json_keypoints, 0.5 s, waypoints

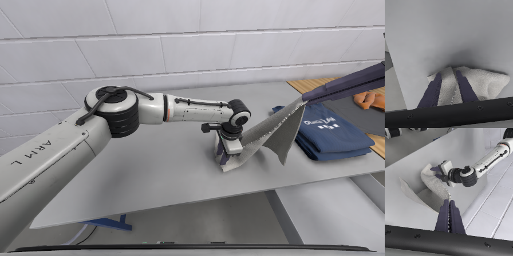R 413 -289 1141, 35 57 -75, 39 63 67, 3. L 427 -126 824, 0 0 -100, 99 15 0, 39. Base. Head 0 48. Camera 149 0 1327, 67 0 -74, 0 -100 0
{"right": {"points": [371.6, -357.1, 1230.5, 408.8, -296.1, 1133.4, 417.9, -281.5, 1148.8]}, "left": {"points": [426.6, -126.5, 943.8, 455.7, -122.2, 823.8, 397.8, -130.7, 823.7]}, "base": [0.0, 0.0, 0.000], "head": [-0.001, 0.839]}

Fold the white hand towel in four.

{"right": {"points": [371.5, -357.2, 1230.6, 409.4, -295.1, 1134.6, 417.3, -282.5, 1147.9]}, "left": {"points": [426.7, -126.5, 939.7, 450.9, -122.9, 819.8, 402.8, -130.0, 819.7]}, "base": [0.1, 0.0, 0.000], "head": [0.001, 0.838]}
